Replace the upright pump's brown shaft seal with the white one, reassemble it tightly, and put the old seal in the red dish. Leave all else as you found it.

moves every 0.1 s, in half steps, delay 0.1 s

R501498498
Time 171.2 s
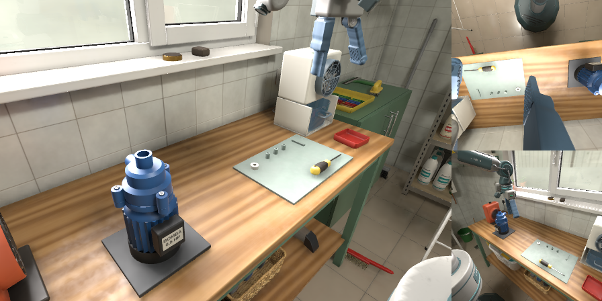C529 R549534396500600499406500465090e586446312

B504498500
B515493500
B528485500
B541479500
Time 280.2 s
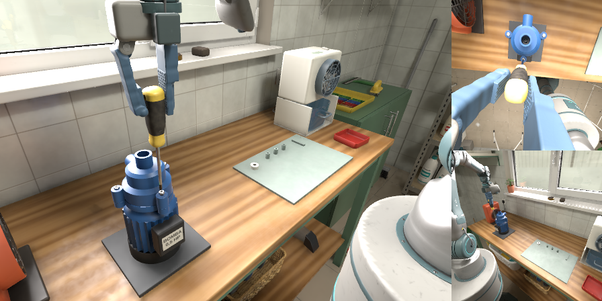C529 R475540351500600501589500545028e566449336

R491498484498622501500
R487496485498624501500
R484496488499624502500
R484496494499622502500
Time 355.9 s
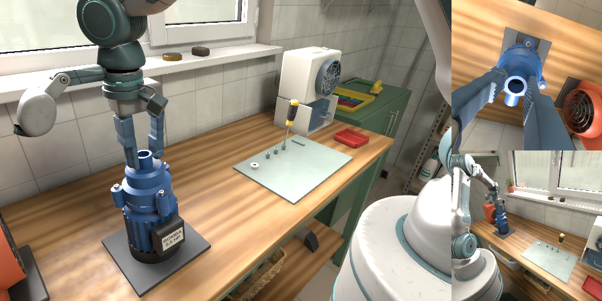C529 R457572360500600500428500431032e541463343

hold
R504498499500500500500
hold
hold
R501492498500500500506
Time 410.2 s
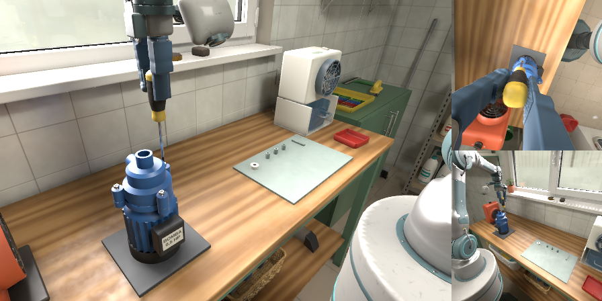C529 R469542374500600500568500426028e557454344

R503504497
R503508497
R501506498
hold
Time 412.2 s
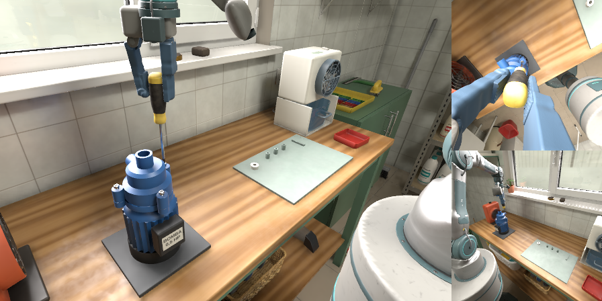C529 R470544377500600500600500494028e557454345

R504500505502462499500
R502500506502462499500
R502500506502464499500
R502500506502464499500
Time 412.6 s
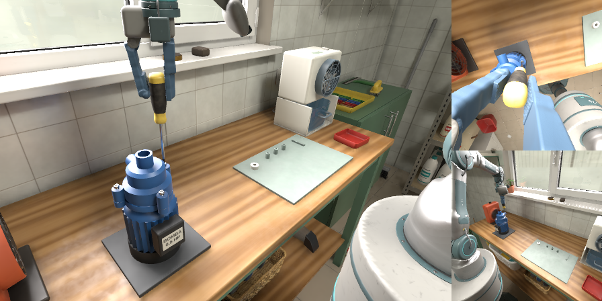C529 R470544378500600499597500525028e557454346

R502500506502462499500
R501498504502462499500
R501498504502464499500
R501498504502464501500
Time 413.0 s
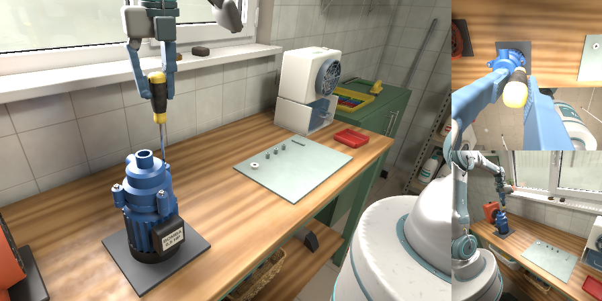C529 R470544379500600499587500550028e556455347

R501498504502462501500
R501498504502462499500
R499498502502464499500
R501498502502466499500
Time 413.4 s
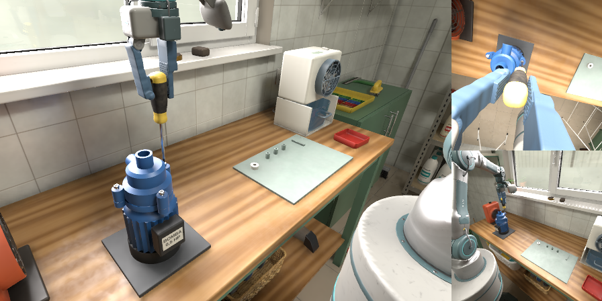C529 R469544380500600499570500571028e555455347

R502498499502478501500
hold
hold
hold
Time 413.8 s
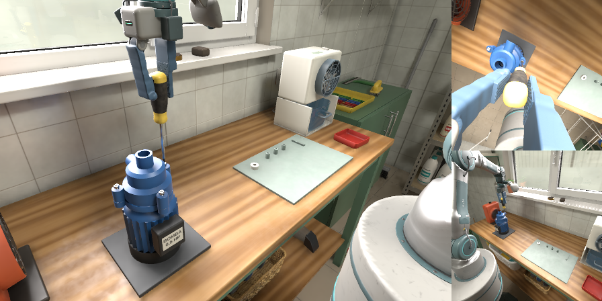C529 R469544380500600500560500580028e556455347

R502492501500496500500
R502486501500492500500
R502484501
R504488499502506499500
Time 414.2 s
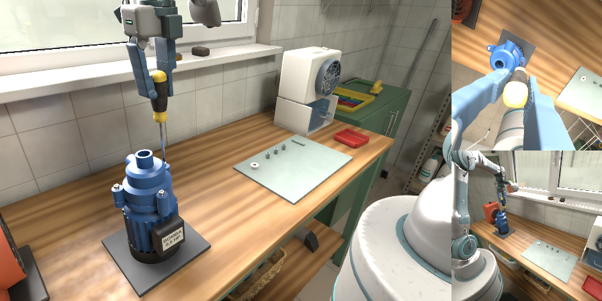C529 R469543380500600499558500581028e556455347

R512492490500546500500
R522494483501586502500
R532492476501608502500
R539490470498612501500
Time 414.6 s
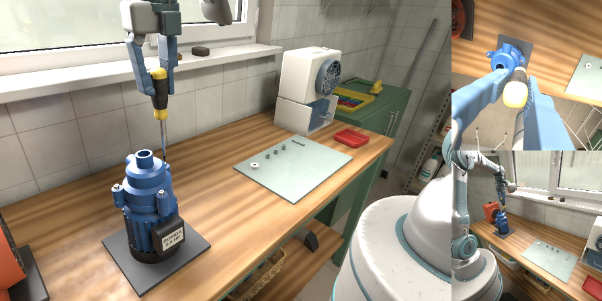C529 R470542379500600500580500560028e558454346

R539490461498614501500
R536492452498614501500
R529492442498612501500
R520494434498612501500
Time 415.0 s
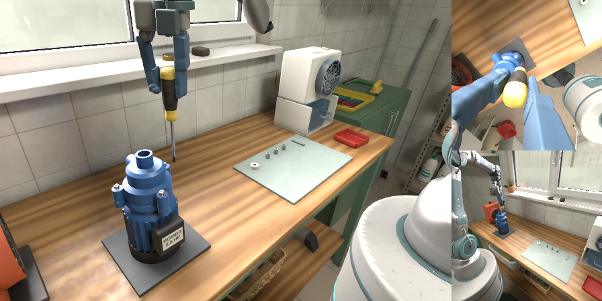C529 R478540372499600501598501482028e565450341

R504496430498614501500
R490500430496614501500
R476502438496614501500
R466504449497614503500
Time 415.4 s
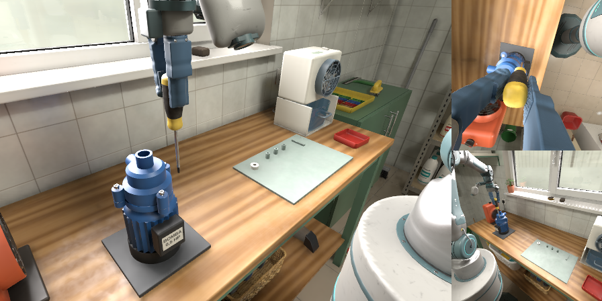C529 R479540358500600501554501416028e568449337

R462504463499614502500
R463504473499612502500
R469502486499612502500
R476500497499606504500
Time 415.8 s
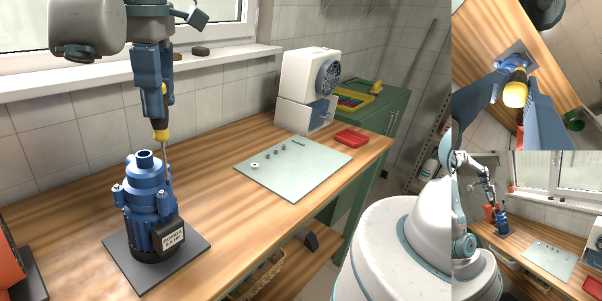C529 R471542349501600500474501403028e561451336

R488500501501568502500
R498500501501526502500
hold
hold
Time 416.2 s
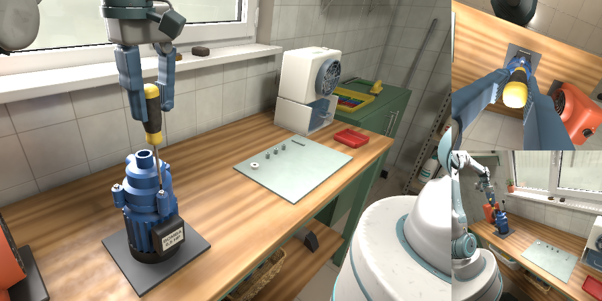C529 R467542349501600500430500428028e558452336

hold
hold
R502504499
R502508501
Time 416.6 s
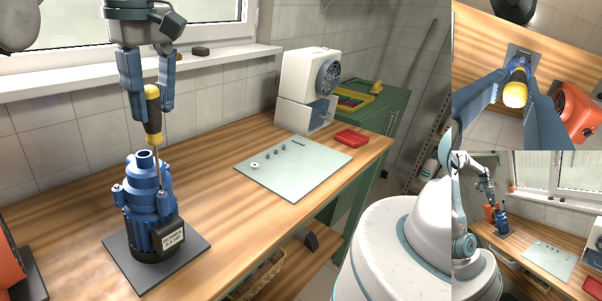C529 R467543349500600500431500428028e558452336

R502508501
hold
hold
R505502496502484501500
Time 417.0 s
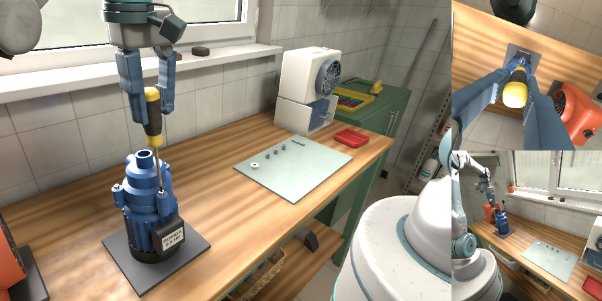C529 R467543350501600499431500428028e557453336

R508502493502468501500
R510502491501460502500
R508502493500460500500
R509502495499462498500
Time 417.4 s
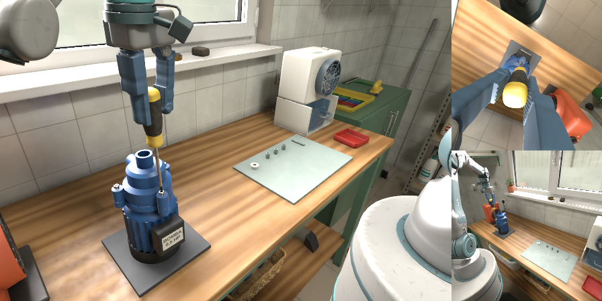C529 R468543348500600501451500413028e559452336

R509502495499462498500
R510502497500460500500
R510502497500460500500
R510500497499460498500
